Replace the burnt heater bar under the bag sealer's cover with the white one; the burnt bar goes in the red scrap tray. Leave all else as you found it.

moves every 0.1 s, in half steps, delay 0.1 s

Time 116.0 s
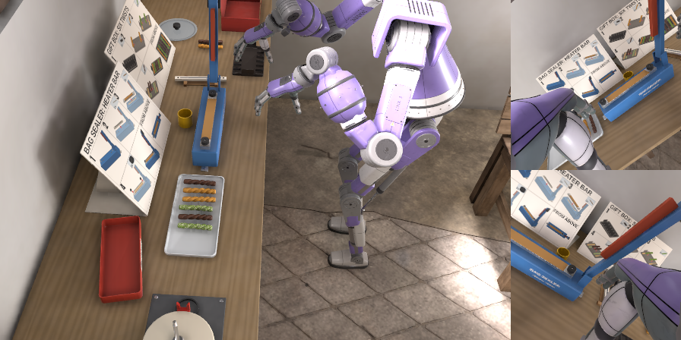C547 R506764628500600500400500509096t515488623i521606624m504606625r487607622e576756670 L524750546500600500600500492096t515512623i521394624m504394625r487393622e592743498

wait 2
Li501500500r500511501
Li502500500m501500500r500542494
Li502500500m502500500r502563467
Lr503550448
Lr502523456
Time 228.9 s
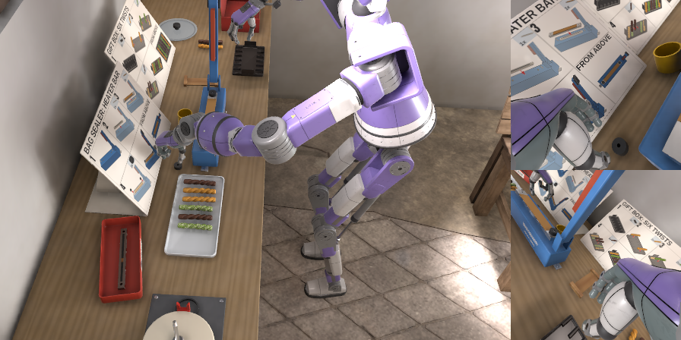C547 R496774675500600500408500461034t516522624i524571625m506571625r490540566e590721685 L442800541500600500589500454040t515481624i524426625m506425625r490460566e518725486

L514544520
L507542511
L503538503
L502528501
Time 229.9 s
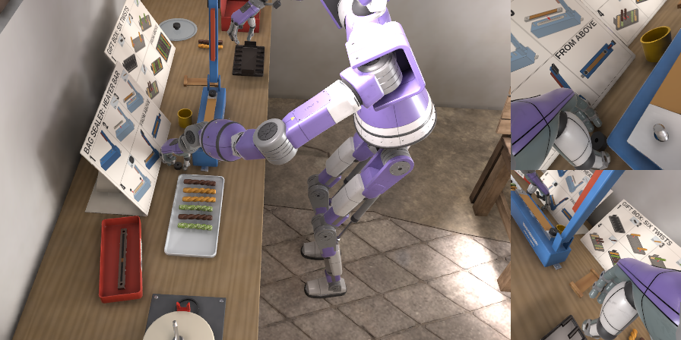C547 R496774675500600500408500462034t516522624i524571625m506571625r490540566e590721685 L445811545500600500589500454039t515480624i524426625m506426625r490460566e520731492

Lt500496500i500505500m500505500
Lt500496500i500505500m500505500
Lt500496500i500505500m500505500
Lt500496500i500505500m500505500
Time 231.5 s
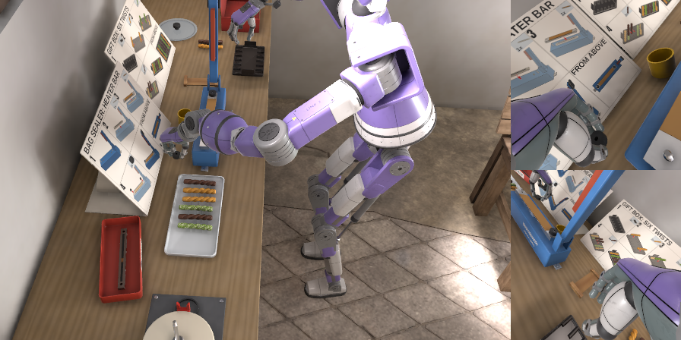C547 R496774675500600500408500462034t516522624i524571625m506571625r490540566e590721685 L445796545500600500590500456020t515472624i524438626m506436625r490460560e519725485

L556448508501468498500t501487497
L570482510498466499500m499506497
L570502510498466499500r500499499
L559508508500470500500
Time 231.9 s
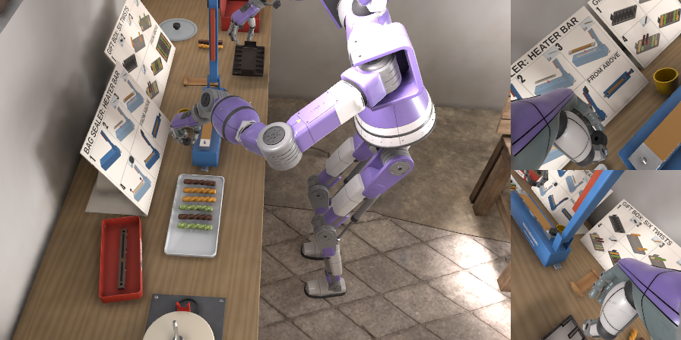C547 R496775675500600500408500461034t516522624i524571625m506571625r490540566e590721685 L456784547500600500597500476019t515471624i524438625m506436625r490459557e522723478

L546508505501474498500
L534506503500480500500m500506498r500499499
L519504503
L509504502498496499500
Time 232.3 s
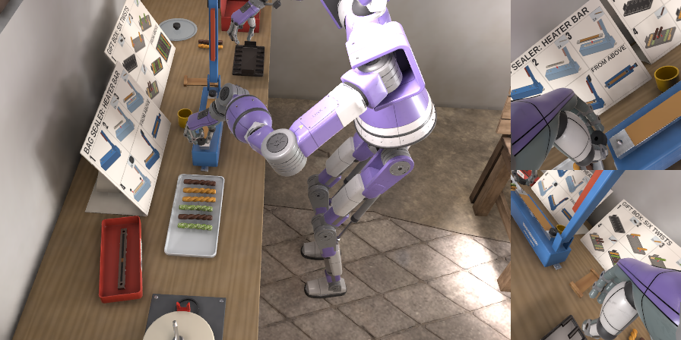C547 R496774675500600500408500462034t516522624i524571625m506571625r490540566e590721685 L466785548499600501600501495019t515471624i524438625m506436625r490458556e524728478

L502500501
hold
Lt501492498i499504499m500504499
L500500506
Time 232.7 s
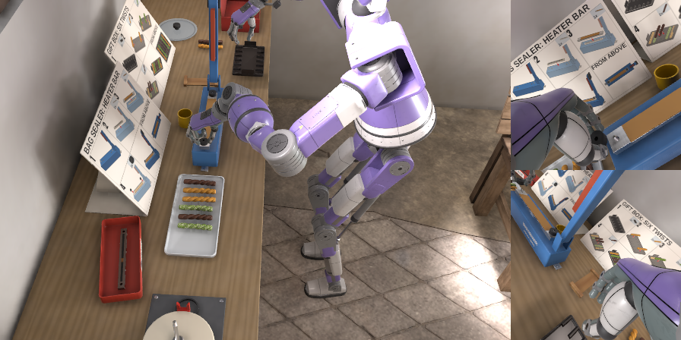C547 R496775675500600500408500462034t516522624i524571625m506571625r490540566e590721685 L467785548500600500600500496019t515471624i524438625m506436625r490457556e524728478

L499500510
L501502511
L501502511e494496508
L502502513
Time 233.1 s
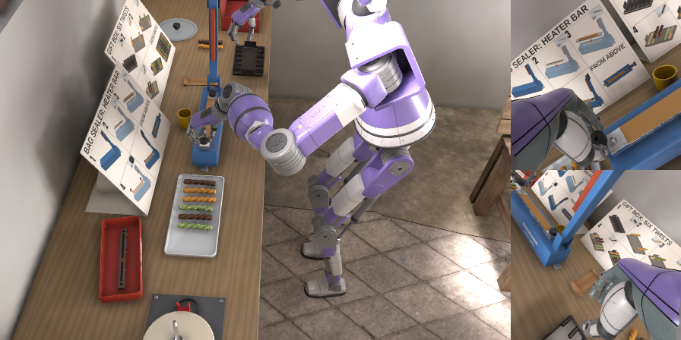C547 R496775675500600500408500462034t516522624i524571625m506571625r490540566e590721685 L467785549500600500600500496020t516471624i524437626m506436625r490457556e524729480

L500500513
L502502513
L501502511
L502504510
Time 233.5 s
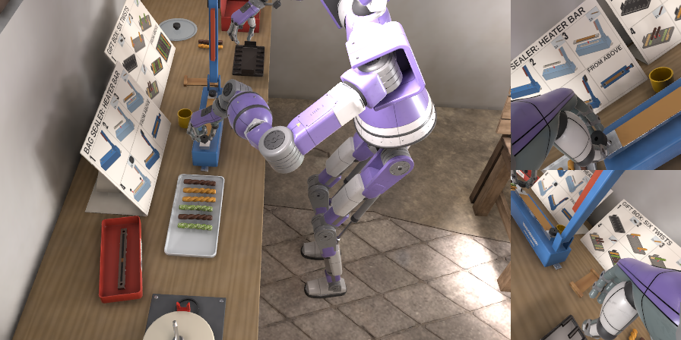C547 R496775675500600500408500462034t516522624i524571625m506571625r490540566e590721685 L467786552500600500600500496020t516471624i524437626m506436625r490457556e523728482

L502508507
L502510504t499492497
L499512502
L499512502
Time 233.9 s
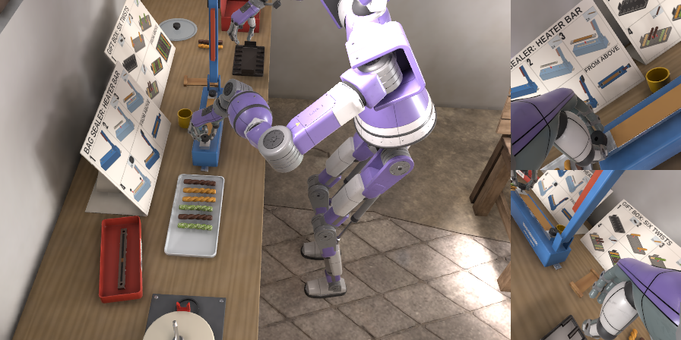C547 R496774675500600500408500462034t516522624i524571625m506571625r490540566e590721685 L468787553500600500600500496020t516471624i524437626m506436625r490457556e523729483

L500510500
L500506500
hold
hold
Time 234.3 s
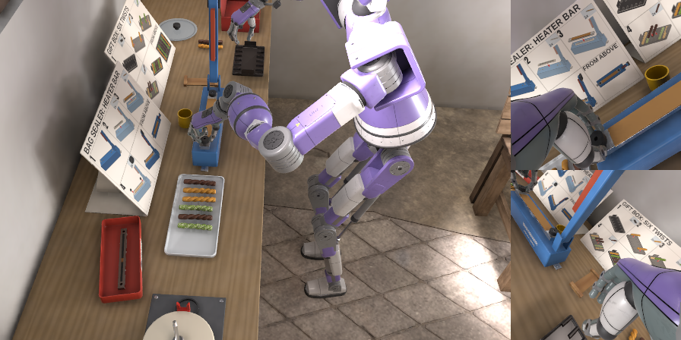C547 R496774675500600500408500462034t516522624i524571625m506571625r490540566e590721685 L468789553500600500600500496020t515472624i524438626m506436625r490457556e523730483

hold
Lt501496499i500502499m500502499
Lt501500500i500500501m500501500
Lt500501500i500499500m500499500
Lt500501500i500498500m500498500
Lt500502500i500497500m500497500
Lt500503500i500497500m500497500
Li500497500m500497500r500500501
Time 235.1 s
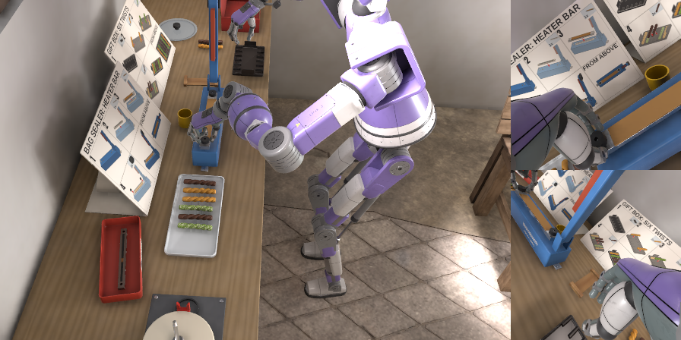C547 R496775675500600500408500462034t516522624i524571625m506571625r490540566e590721685 L467789554500600500600500496025t515474624i524435626m506433625r490457556e523730483

Lt500501500i500496500r500502505
Lr500501505
Lr500501505
L500500494r500501505
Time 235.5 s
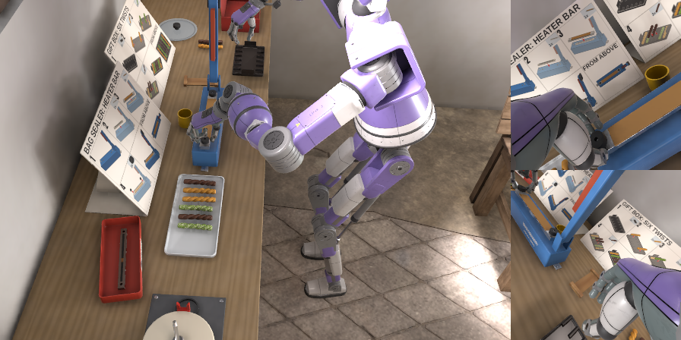C547 R496774675500600500408500462034t516522624i524571625m506571625r490540566e590721685 L467789554500600500600500496030t515476624i524431626m506431625r490459561e523730483

L497498482r500501505
L496498468
L495500454
L507500464
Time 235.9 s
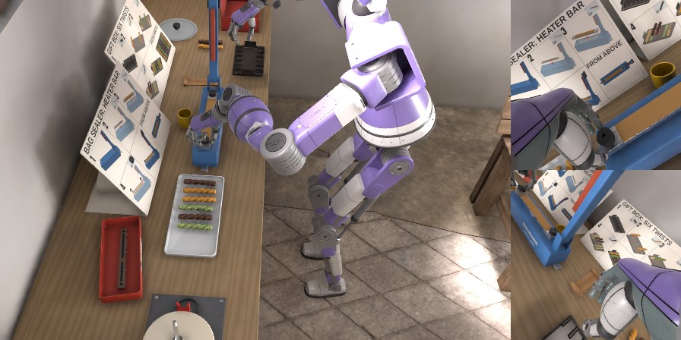C547 R496775675500600500408500462034t516522624i524571625m506571625r490540566e590721685 L467789549500600500600500496030t515476624i524431626m506431625r490460566e524730481

L526500488
L531500529e497504510
L520500575e474512552
L489498587
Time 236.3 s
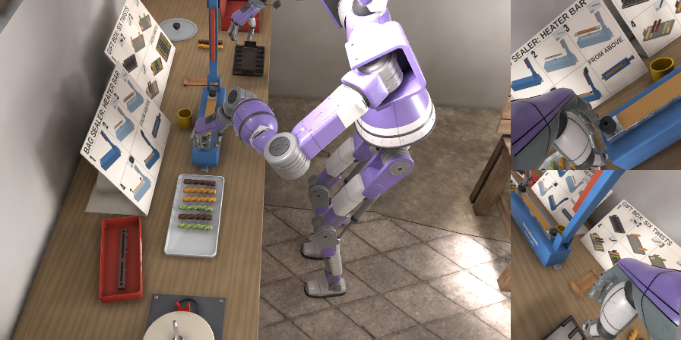C547 R496774675500600500408500461034t516522624i524571625m506571625r490540566e590721685 L471789548499600499600501497032t515476624i523427626m506431625r490460566e526730477

L455502562i501509499
L445500500
L463500429i500501499
L504500415m501500500e528484430
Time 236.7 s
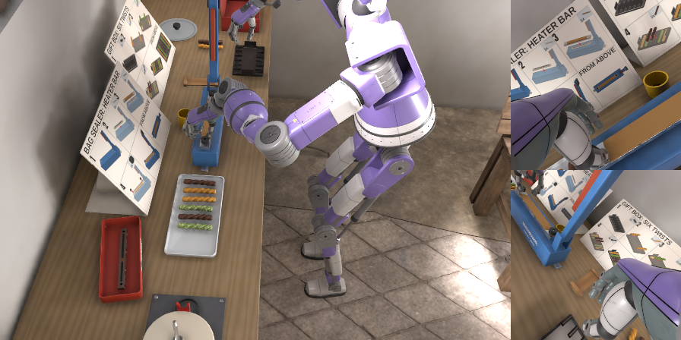C547 R496775676500600500408500462034t516522624i524571625m506571625r490540566e591721685 L463789557500600500600500496032t519478624i524431626m506431626r490460566e521731488

L544502435t490496500i500499500e533490436
L554500498t489490499
L538502569t498497500
L496500585
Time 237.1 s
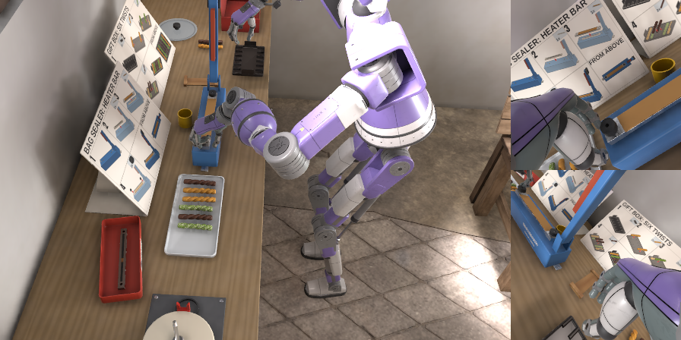C547 R496774675500600500408500461034t516522624i524571625m506571625r490540566e590721685 L470789548499600500600501497031t514475624i523427626m507431625r490460566e526729478

L455502562t501501500i501508499
L444500497501502498500m500506498e483486514
L462498431e508478457
L506500416m500501500e528484432
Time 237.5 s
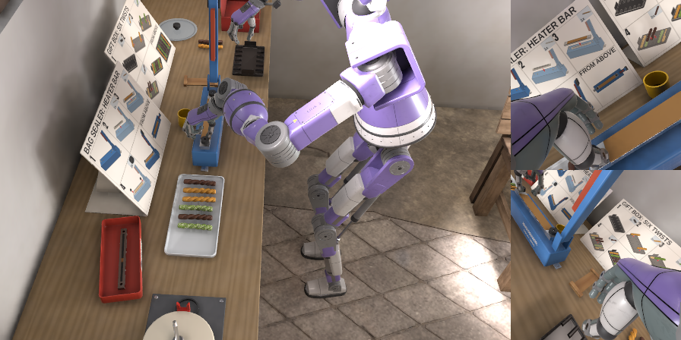C547 R496775676500600500408500462034t516522624i524571625m506571625r490540566e590721685 L463789556501600501600499496032t519478625i524431625m506431625r490460566e521731488

L544502435t490496500m500500501e536496439
L554500498t490490499m500499500e518508481
L538502569t498497500e486520541
L493500586t500499500
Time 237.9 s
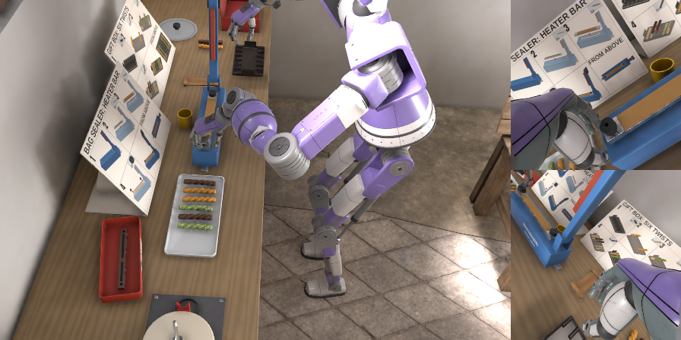C547 R496774675500600500408500461034t516522624i524571625m506571625r490540566e590721685 L470789548500600500600500497031t514475624i523427626m506431625r490460566e526730478

L457502563
L443500499m501506499
L462498431m500502500
L504500415e528484432
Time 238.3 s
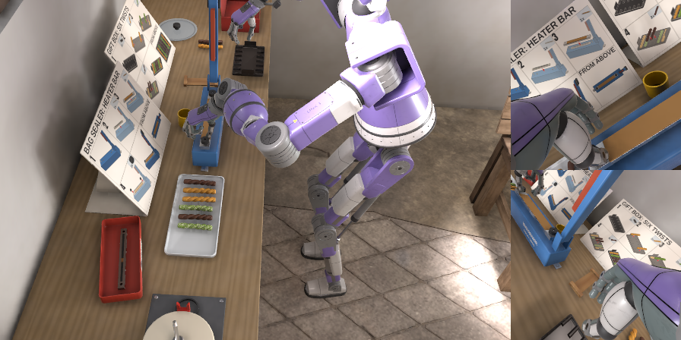C547 R496775676500600500408500462034t516522624i524571625m506571625r490540566e590721685 L463789557501600501600499496031t519477625i524431625m507431625r490460566e521731488

L546502434e533492436
L554500498t489490498e516506482
L537502568t498498499e487520544
L493498586e469514571
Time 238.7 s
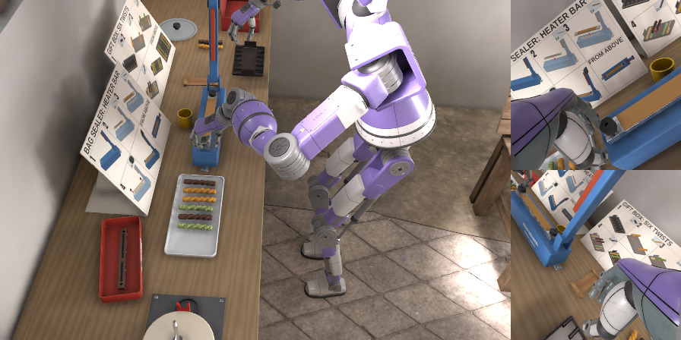C547 R496774675500600500408500461034t516522624i524571625m506571625r490540566e590721685 L470789548500600500600500497031t514475624i523427626m506431625r490460566e526730478

L456502565t501501500e467502564
L445500500e483490520
L462498431e509482458
L494500411
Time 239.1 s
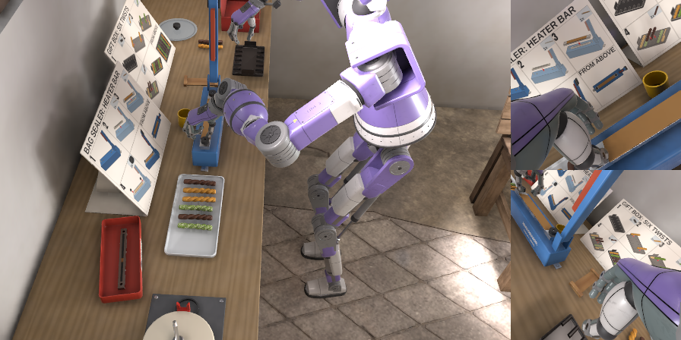C547 R496775676500600500408500462034t516522624i524571625m506571625r490540566e590721685 L463789556501600501600499496031t519477624i524431625m506431625r490460566e521731488

L518502429t490496500
L521498463t489489499
L516500493
Lt500499500
